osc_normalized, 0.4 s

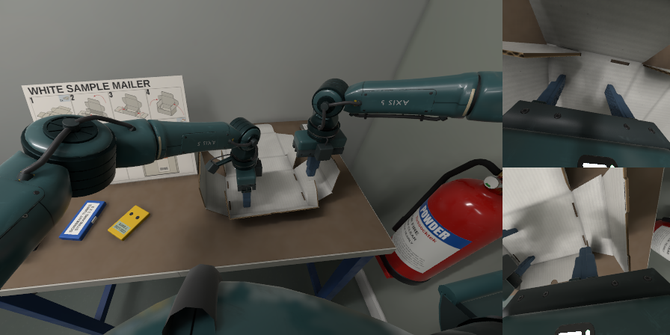R 467 -253 899, -1 0 -100, -9 -100 0, 0. L 498 -77 815, 0 0 -100, 100 -8 0, 74. Base. Head -11 45. Camera 107 -16 1306, 70 -14 -70, -20 -98 0

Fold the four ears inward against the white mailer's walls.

[0.570, -0.048, 0.010, -0.006, -0.154, -0.002, 1.00, 0.000, 0.000, 0.000, 0.000, 0.000, 0.000, -0.35, 0.000, 0.000, 0.000, 0.000, 0.000]
